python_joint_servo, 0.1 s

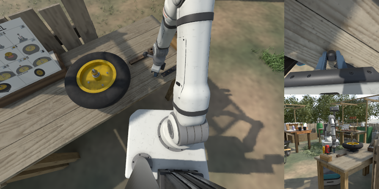R joints -10 37 128 0 15 -60, 460 72 24, 0 0 -100, 94 -34 0, 25. Torso joints 528. Base. Head 2 66. Camera -17 152 736, 41 1 -91, 3 -100 0
arm.servo_j([-0.179, 0.648, 2.226, -0.003, 0.265, -1.046])
arm.gripper.move(0.025)
torso.move(0.528)
base.move(0.000, 0.000, 0.000)
head.move(0.034, 1.153)

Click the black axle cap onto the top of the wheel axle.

arm.servo_j([-0.195, 0.560, 2.238, -0.003, 0.340, -1.030])
arm.gripper.move(0.000)
